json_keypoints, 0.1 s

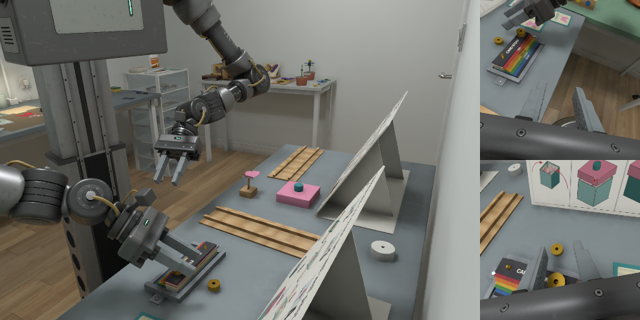R 529 -92 74, 61 53 -58, 66 -75 0, 37. L 298 22 132, 37 -73 -57, -89 -46 0, 38. Base. Camera 990 -407 487, -66 65 -37, 71 70 -3
{"right": {"points": [455.9, -155.9, 143.9, 510.6, -70.6, 73.6, 548.2, -113.6, 73.8]}, "left": {"points": [253.3, 109.2, 201.1, 272.4, 8.6, 132.1, 324.1, 35.1, 132.2]}, "base": [0.0, 0.0, 0.000]}

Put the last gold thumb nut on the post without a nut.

{"right": {"points": [450.5, -131.2, 136.8, 519.1, -55.7, 67.4, 549.0, -104.3, 67.6]}, "left": {"points": [253.5, 109.2, 201.1, 272.6, 8.6, 132.1, 324.4, 35.2, 132.2]}}
